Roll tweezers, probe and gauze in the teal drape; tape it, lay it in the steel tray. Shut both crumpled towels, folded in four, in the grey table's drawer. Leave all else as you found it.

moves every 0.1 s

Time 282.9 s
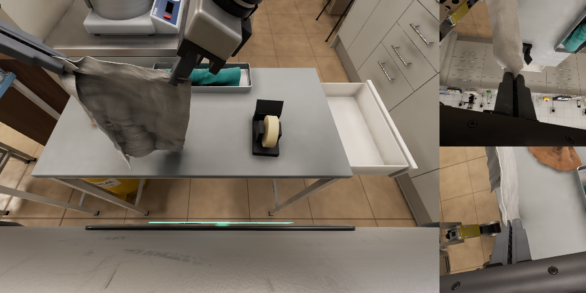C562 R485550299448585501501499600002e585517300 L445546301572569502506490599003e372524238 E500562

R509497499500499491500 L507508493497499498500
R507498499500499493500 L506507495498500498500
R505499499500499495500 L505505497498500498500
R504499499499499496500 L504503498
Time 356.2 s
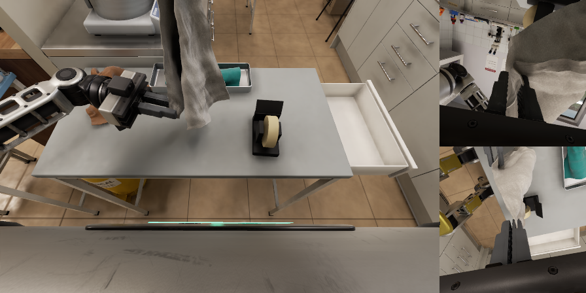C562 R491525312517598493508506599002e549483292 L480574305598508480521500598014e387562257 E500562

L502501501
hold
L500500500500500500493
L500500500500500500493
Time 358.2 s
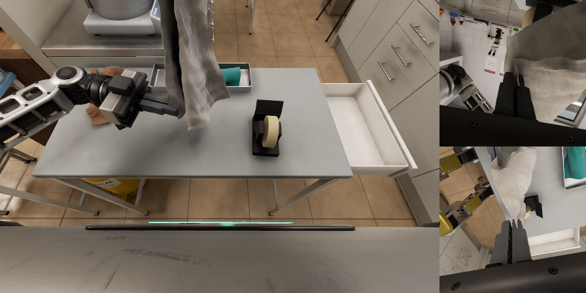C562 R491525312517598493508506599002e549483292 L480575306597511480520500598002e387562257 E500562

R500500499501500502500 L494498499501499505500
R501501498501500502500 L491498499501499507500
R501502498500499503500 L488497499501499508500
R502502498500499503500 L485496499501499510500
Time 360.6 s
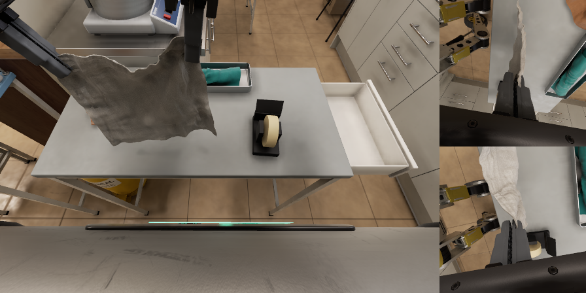C562 R491545304483599499501501600002e572491296 L441550304536593498502501600002e377531258 E500562

R495506497501500503500e501502501 L494492499501498509500e503493509
R495505498 L496494499501499508500
R496504499500499502500 L497496499501499506500
L498497500500499504500
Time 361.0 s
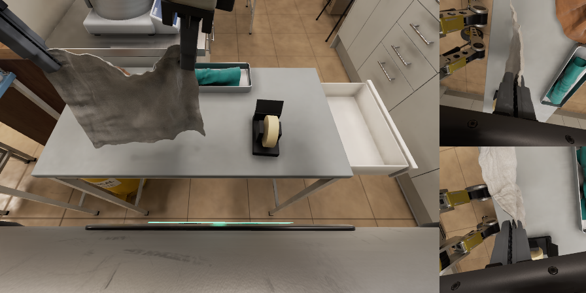C562 R489547304480598500500500600002e572492296 L439547303525597500500500600002e378529261 E500562

R499501499 L499498500500500502500
hold
L499500500
hold
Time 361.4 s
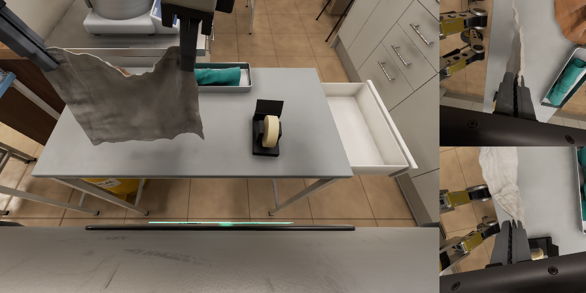C562 R489547303480598500500500600002e572492296 L439547303524597500500500600002e378529262 E500562

hold
hold
hold
hold
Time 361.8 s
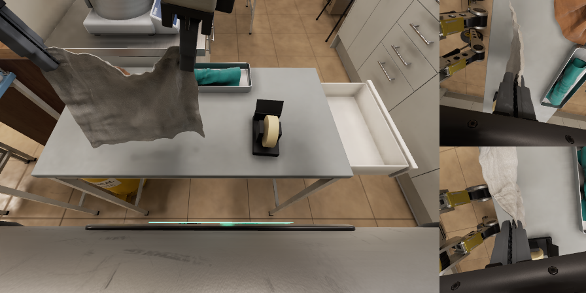C562 R489547303480598500500500600002e572492296 L439547303524597500500500600002e378529262 E500562

hold
hold
hold
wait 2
R501500499 L501500499
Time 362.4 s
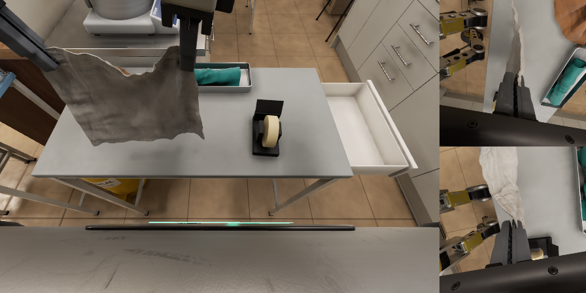C562 R489547303480598500500500600002e572492296 L439547303524597500500500600002e378529262 E500562

R502500498 L501501498
R503500496 L501501496
R504500495 L502501495
R506501494 L503502493500500499500
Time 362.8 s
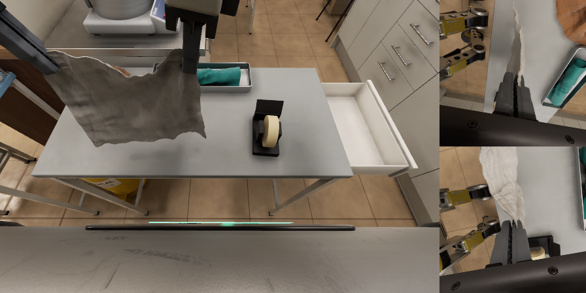C562 R490547302480598500500500600002e573492296 L439547302524597500500500600002e378529261 E500562

R507501492 L503503492500499498500
R508501490 L504504490500499498500
R508502488 L504505488500500498500
R507504487500500501500 L504506487500500498500
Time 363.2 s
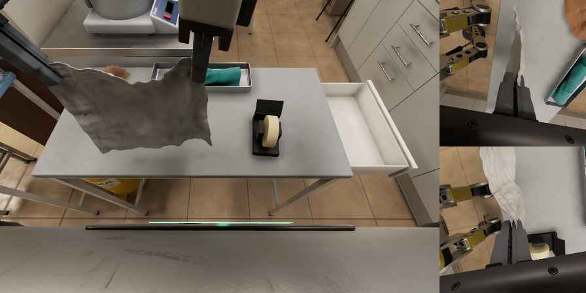C562 R494548297480598500500500600002e577492295 L441549297527596500500500600002e376529257 E500562

R506505486 L503508486500500498500
R503508485 L501511485
R501511484 L500513484
R500514486e498499500 L500514486
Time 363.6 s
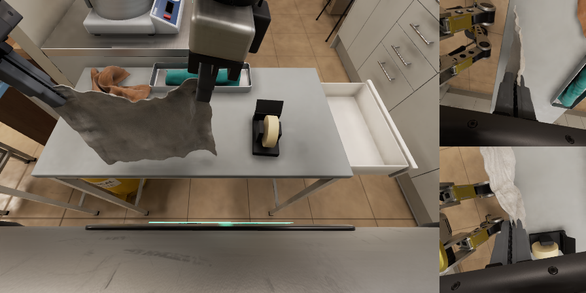C562 R495551291479598500500500600002e579493294 L442554291529596500500500600002e374528249 E500562

R500516491 L500515491
R500514501 L500514501
R500512510 L500511510
R500510517 L500510517
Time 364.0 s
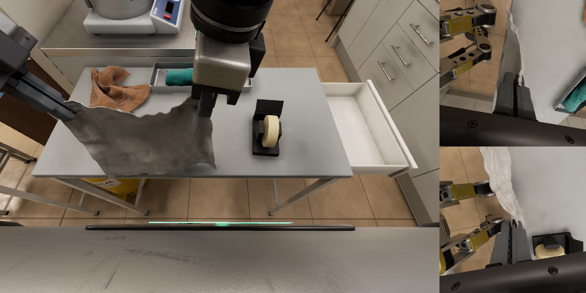C562 R495557291479598500500500600002e578494296 L442560291529596500500500600002e373528246 E500562

R500509520 L500510520
R500508520 L500508520
R500508519 L500507519
R501508518 L500508518
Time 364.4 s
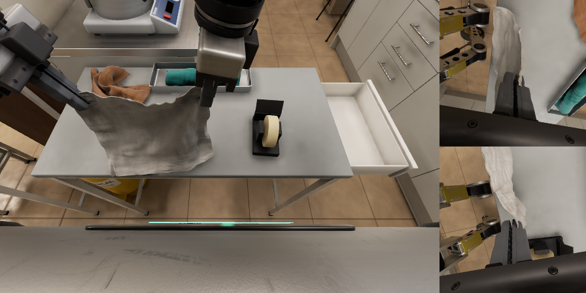C562 R495561298479598500500500600002e578499297 L442563298529596500500500600002e375532253 E500562

R501508518e498504502 L500509518
R500509518 L500509518
R499509518 L499509518
R500510517 L500509517
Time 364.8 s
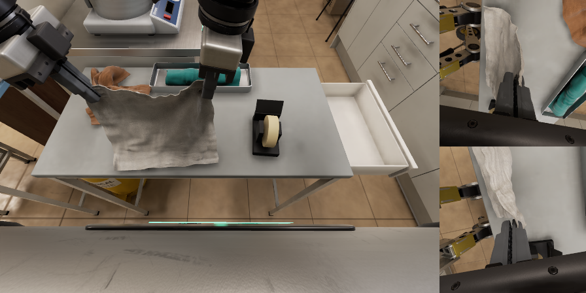C562 R495565306479598500500500600002e578502299 L442567306529596500500500600002e377535258 E500562

R500510516 L500510517
R500510516 L500511516
R500511516 L500512515
R500512516 L500512516
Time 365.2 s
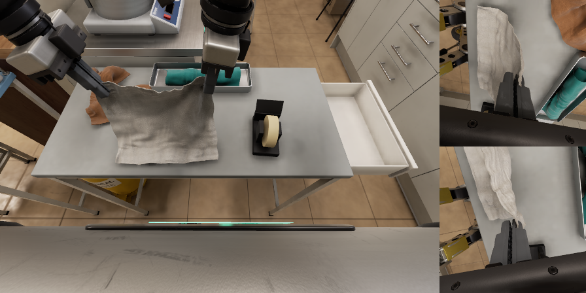C562 R495570315479598500500500600002e577506300 L442573314529596500500500600002e380538262 E500562

R500513515 L500512516
R500513515 L500513515
R500513515 L500513514
R500513515e494506503 L500513515
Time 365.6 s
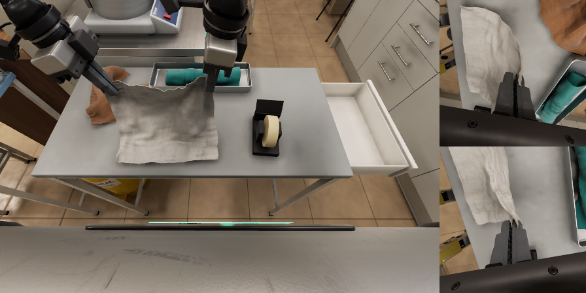C562 R495576321479598500500500600002e575510302 L442578321529596500500500600002e382541266 E500562

R500513515 L500513515
R500512514 L500512514
R500512514 L500511514
R500511513 L500510513
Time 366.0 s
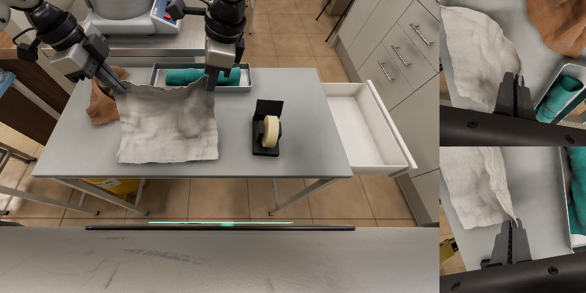C562 R495581328479598500500500600002e573514303 L442584328529596500500500600002e385544270 E500562

R500509511 L500510512
R500507509 L500508510
R501507508 L500506508
R501505507 L500505506
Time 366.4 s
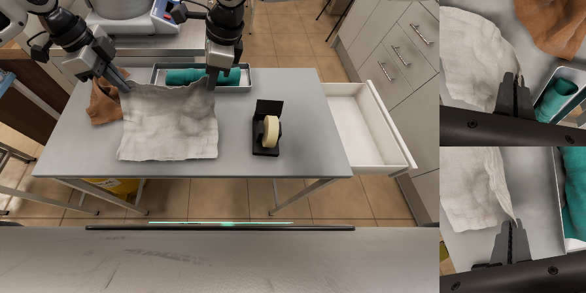C562 R495585332479598500500500600002e571517304 L442587332529596500500500600002e387545272 E500562

R500504505 L500504504
R499503503 L500503503
R500502502 L500502502
L500501501
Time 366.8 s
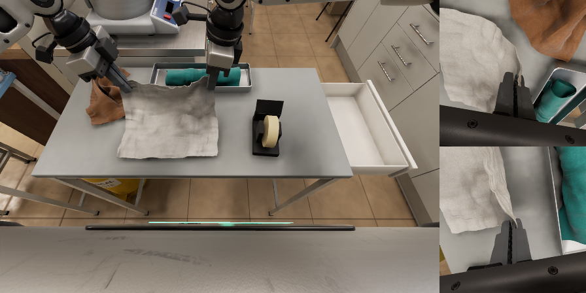C562 R495587334479598500500500600002e571518304 L442589334529596500500500600002e388546273 E500562

hold
hold
R500500499 L500499499
R500500498501500500500 L500497498501500499500
R500500496502500500500 L499496495502500499500
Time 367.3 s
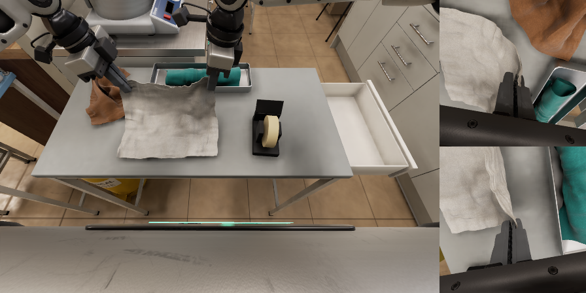C562 R495587333479598501500499600002e571518304 L442588333529596501500499600002e388546272 E500562

R500500493503500500500 L499495493502500500500
R500500491504500499500 L499495490503499500500
R501501489504500499500e503491498 L499495487504499499500
R501501486504500500500 L498497485504500499500e487491483
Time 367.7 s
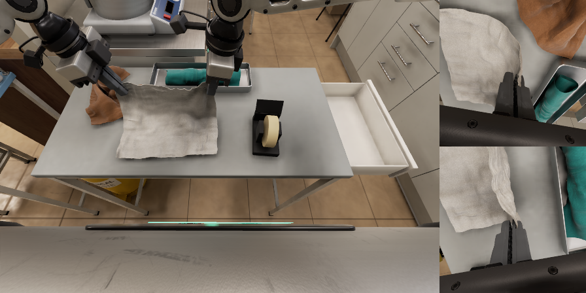C562 R495587329480598507500493600002e572515303 L441586328530595507499493600002e384544267 E500562

R500502484505500500500 L498500484505500499500e487492480
R500504484505500500500 L499503483505500499500e488495479
R500504483505500499500 L499505482505500499500
R501505484505500499500 L498505483505500499500
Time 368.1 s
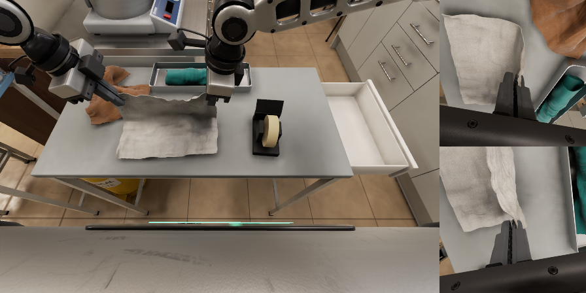C562 R496588322480597515500485599002e574512302 L441587320531594514499486599002e379541258 E500562

R501506484505500500500 L498506484505500499500
R500507485505500500500 L499508484505500499500
R500508486505500499500 L499509484505500499500
R500509485504500499500 L498509485505500499500
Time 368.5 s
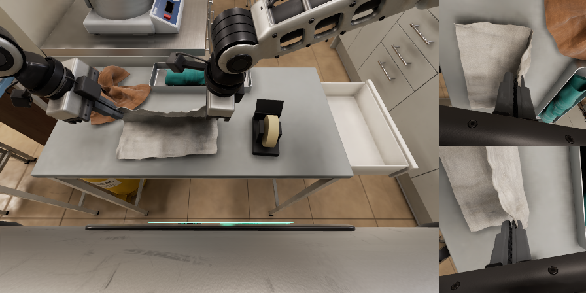C562 R496591315481596522500477597002e573511302 L440591313532592521499478598002e375537249 E500562

R500510485504500500500 L498510486505500499500
R501511486505500500500 L499511486505501499500
R500511488505500499500 L500512486504501499500
R500512488504500499500e491505503 L500512487504500499500
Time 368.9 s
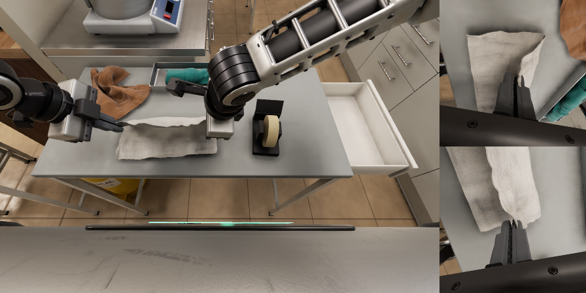C562 R496596309481594529500470596002e571513303 L440596307534590527500471596002e373533241 E500562

R500513488503500500500e490505502 L500513487504500499500
R500513488503500500500e490508502 L500513488504500500500
R500513489504500499500 L500514489503500500500
R500513491 L500513490503500499500
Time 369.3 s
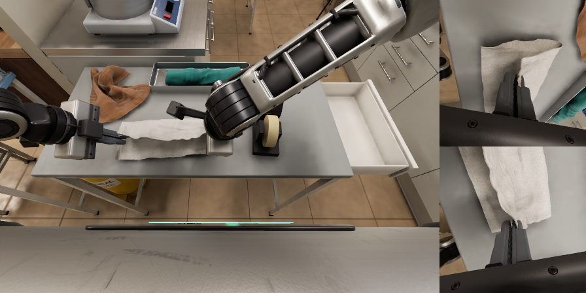C562 R496602304482592534500466594002e567516304 L440602302534588532499466594002e372530237 E500562

R500512493502501499500 L500513491503500498500
R500509494503501500500 L500510493502501499500
R500508495502500500500 L500507495502501499500
R500506497 L500505497
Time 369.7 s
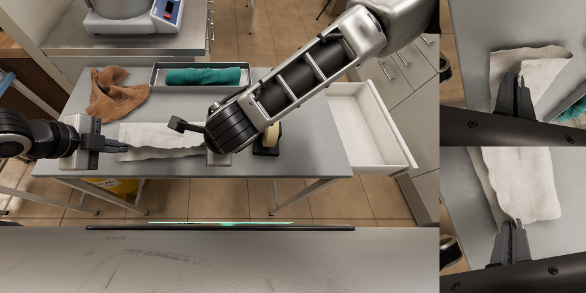C562 R496606302482591537500463593002e564520305 L440606299536586535500463593002e372529235 E500562

R500503499 L500504498
hold
hold
hold
R500500501501500500516 L500499500500500500516
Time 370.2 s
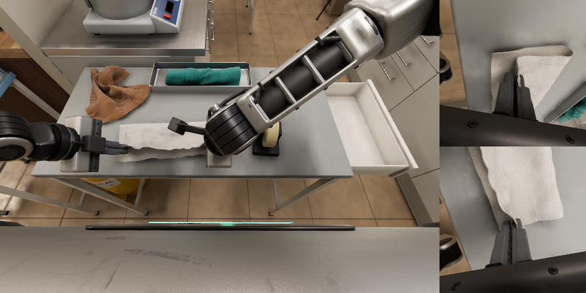C562 R496607301483591537500463593002e564521305 L440607299536586535499463593002e372529235 E500562

R500500502
R500500502
R500499502
hold
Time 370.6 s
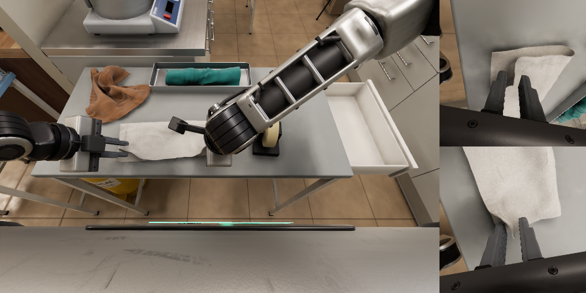C562 R496607302483591537500462593018e564521305 L440607299536586535500463593018e372529235 E500562

R500500501
hold
hold
R500498496499500500503 L499498497500500500503
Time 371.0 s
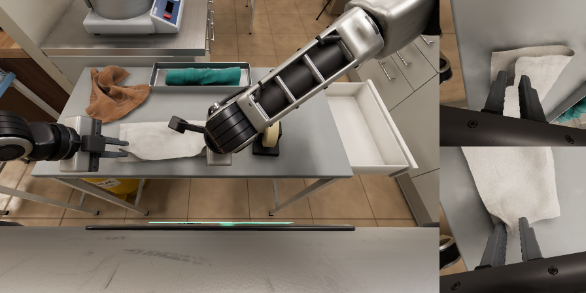C562 R496607302483591537500462593018e564521305 L440607299536586535500463593018e372529235 E500562

R501495493 L499495494
R501491490 L499492490
R501488489500500500509 L498489489500500500509
R501486492 L497486493
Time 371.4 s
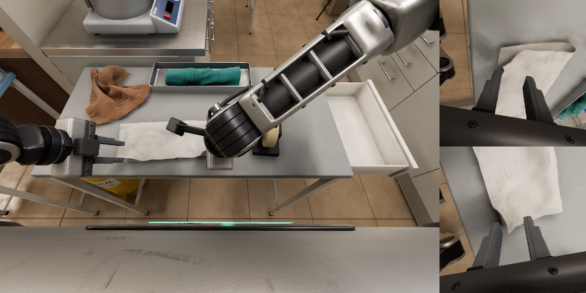C562 R496603298483591537500463593030e564519305 L439603295536586535499463593030e371524232 E500562

R500485497 L496484498
R500484500 L495484499
R499483501 L495483500
R499482500e500484497 L495482500
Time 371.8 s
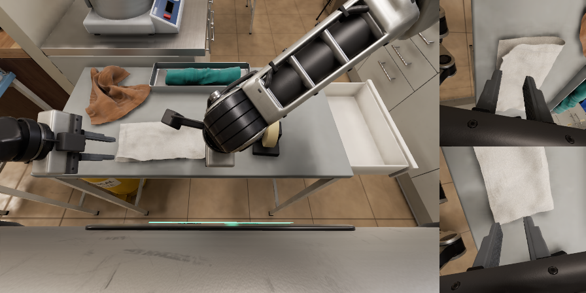C562 R496596298482591537500463593030e565514304 L437596294536586535499463593030e372518228 E500562

R499482500 L494482500
R499487500 L495486500
R500492500 L497491500
R500496500 L499496500
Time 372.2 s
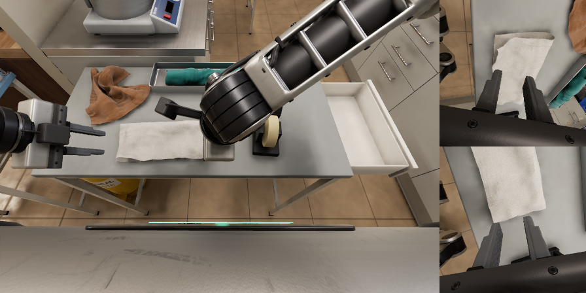C562 R496590298483591537500463593030e566509303 L435590294536586535500463593030e373513224 E500562

hold
hold
R499499501499501500520 L499500501501501501510
L498499502501502501500
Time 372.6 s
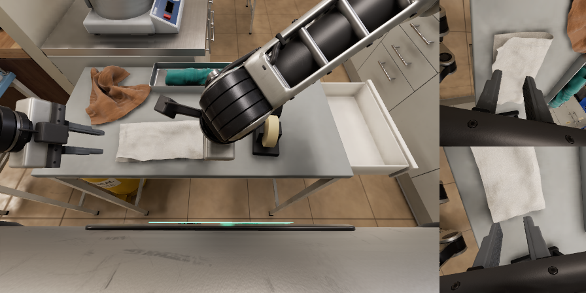C562 R496589298483592536500463593032e566509303 L435589294536586535500462593035e373513224 E500562

R499499501499501500500 L498498502501503501500
R499499501499502500500 L498498502501503502500
R498499501499502500500 L497497503501504502500
R498498501499503501500 L496496505501506502500
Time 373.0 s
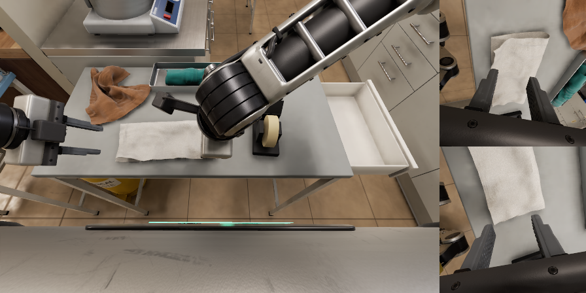C562 R495589298484592535503465594050e565509303 L434588295536587534506461592040e373513224 E500562

R497498502498504501500 L495496506501508503500
R497497502497504500500 L495495506502509504500
R496497502497505500500 L494494507503510505500
R495496503497506501500 L493493508503512505500
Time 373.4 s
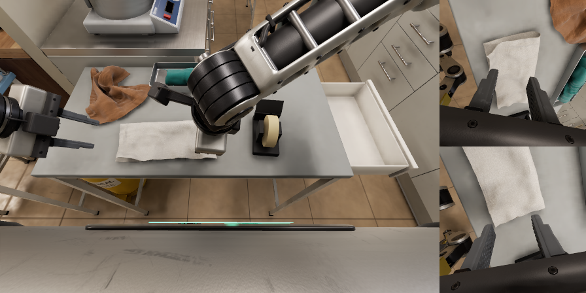C562 R494587299485593533509468594050e565509303 L431586298535588532521459589040e372514225 E500562

R495496503497506501500 L492493510503514506500
R495496503497507501500 L491493510503514506500
R494496503496508501500 L490492511504515507500
R494496503496508501500 L490492512504516507500
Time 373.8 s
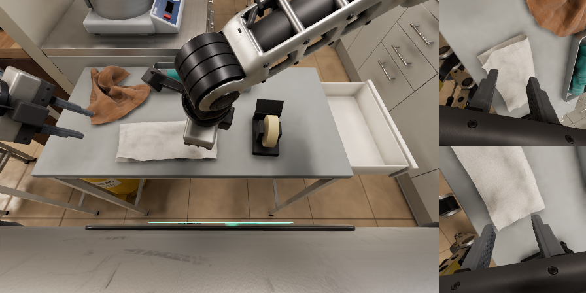C562 R492586300487595530519473594050e563509303 L428583302534589529540458581040e372516227 E500562

R494496503496507502500 L491493512504516507500
R493496503496508502500 L491493511504516507500
R493497503496508501500 L490493511504517508500
R493497503496508501500 L490493512504517508500
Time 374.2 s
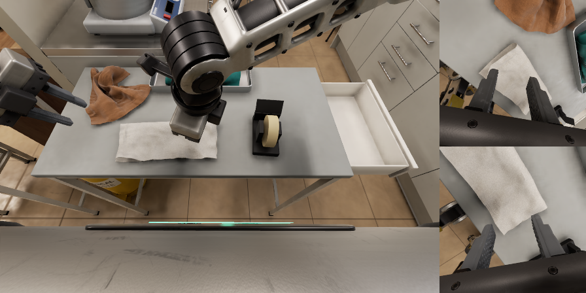C562 R488584302488596525532480593050e562510304 L423579308530592526567460563040e371520231 E500562

R494498503496508501500 L490493512504516507500
R494498503496508501500 L490494512504516507500
R493498503496508501500 L490495512504517507500
R492499503496508501520 L490495512504517507510
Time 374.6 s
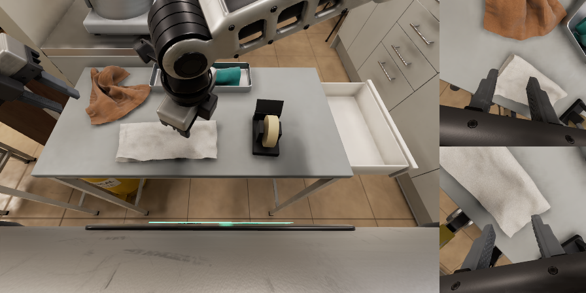C562 R485583303490597520544486589050e560511304 L419577313527593524584465541040e371525235 E500562

R493500503496508501500 L490495512504516507500
R493500502496508501500 L490496512504516507500
R493500502497509501500e492499500 L491496512504517507500
R492500503497509500500 L490496512504517507500
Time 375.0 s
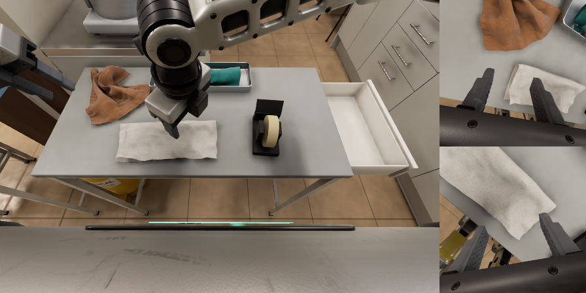C562 R482583304491598515555492583070e557512304 L414574318523594524595473515050e372529240 E500562

R492500503497509500500 L490496512503516506500
R492500503497509501500 L490496513503517506500
R492500503498509500500 L490496513504517506500
R492500503498509500500 L491496512504517506500
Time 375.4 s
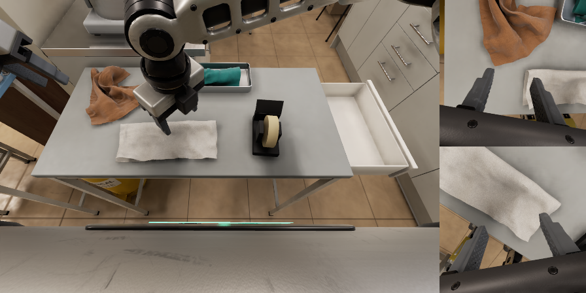C562 R479583305493599512566495575070e553513304 L410573324520595523598482489050e373533245 E500562

R492500503497509500500 L491496512504517507500
R492500502497509500500 L491497512504516507500
R492500502498509500500 L491497512504516506500
R493500502497509501500 L491497512504517506500e502500508
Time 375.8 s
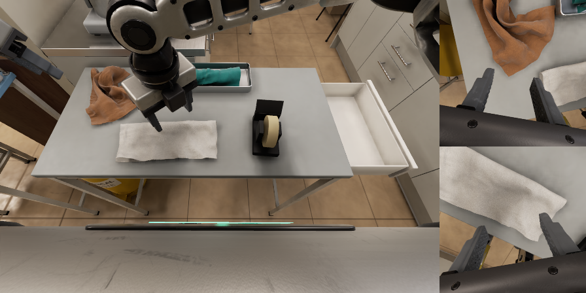C562 R475583307494599509576498564070e549514304 L406571329517596524593493463050e374535249 E500562

R493500502497509501500 L491498512504517506500
R493500502498509500500 L492498513504517506500
R493500501498509500500 L492500512504517507500
R493500501497509500500 L493500511504517507500
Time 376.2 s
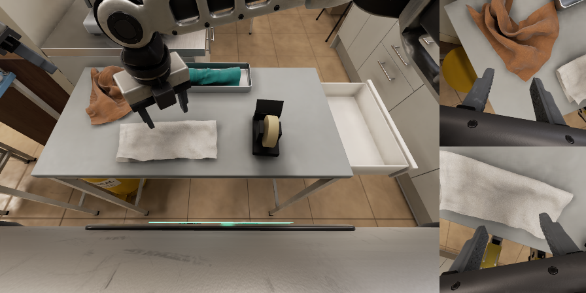C562 R472583307495600506585501553070e546516304 L402570335514596526580504440050e376536253 E500562

R494500501498509500500 L493500511503517506500
R494501501499509499500 L493500512503517506500
R494501501499509499500 L494500511503517507500
R495501501499509499500 L494500511503517507500
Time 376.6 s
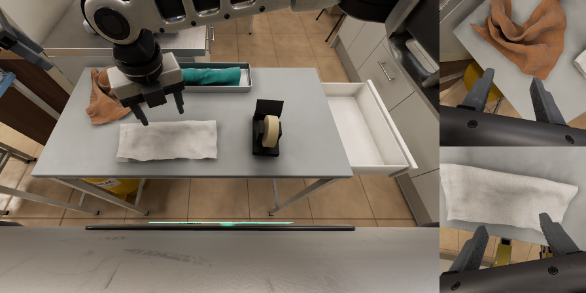C562 R469583308497600504591501540070e542517304 L399571340512596526560514421050e377537257 E500562

R495501501498509499500 L494499511503517507500
R495502501498509499500e492499498 L494499511503516506500
R495502500499509500500 L495500510503516506500
R495502500500508500500 L495500510503515506500
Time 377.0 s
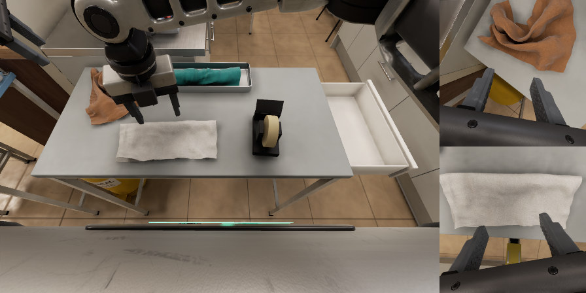C562 R467584308498600502596501529070e539517303 L396570344510596528540522411050e379538261 E500562

R496502501499508499500 L496500509503514506500
R497502501499507499500 L497500508503513505500
R497502500499506499500 L497500507502511504500
R497502500499505500500 L498500506501510504500
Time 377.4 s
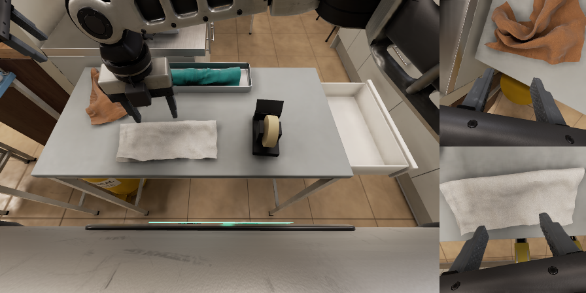C562 R465585308500600501599500516070e536517302 L395570348508595530516528405050e380538263 E500562

R498501500499504500500 L498500505501508503500
R498501500500503500500 L498500504502506503500
R498501499500503500500 L498500503501505502500
L499500502501504501500
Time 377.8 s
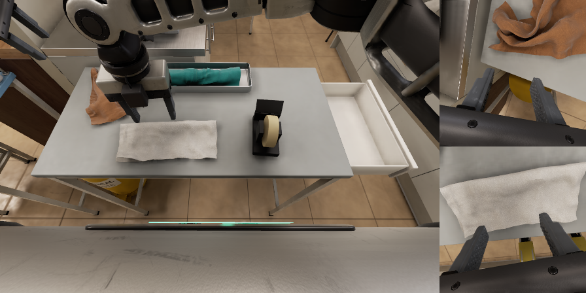C562 R464586308500600500599500511070e535518302 L394570350507595531504530405050e381538264 E500562

R500500500500502500500 L500500502501503501500
L500500501500502501500
L500500501
hold
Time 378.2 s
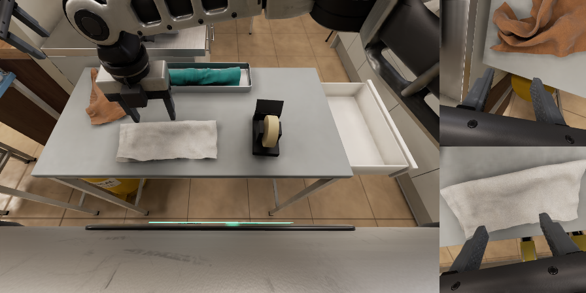C562 R464586308500600500600500509070e535518302 L394570351507595531501531405050e381538265 E500562

hold
R500502501 L500500500
R500505501
R500510500
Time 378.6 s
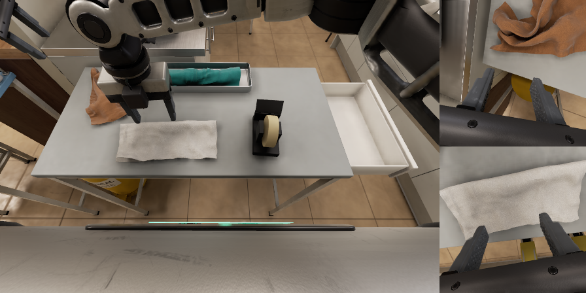C562 R464587308500600500600500509070e535519302 L394570351507595531501531405050e381538265 E500562

R501515500500501499500
R501518500
R500518500500501500500
R501518500
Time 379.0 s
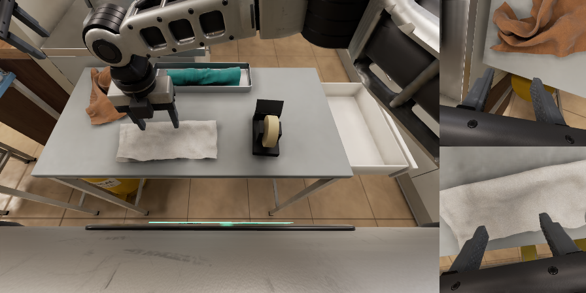C562 R465595308501600500600499507070e534523302 L394570351507595531501531405050e381538265 E500562

R501518500
R501519500500501500500e498506500
R501519500
R501518501
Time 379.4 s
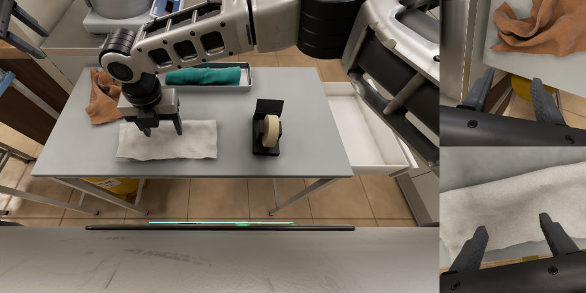C562 R465603308501600500600499507070e534526302 L394570351507595531501531405050e381538265 E500562

R500518500
R500518500500501500500
R501516500
R501511500
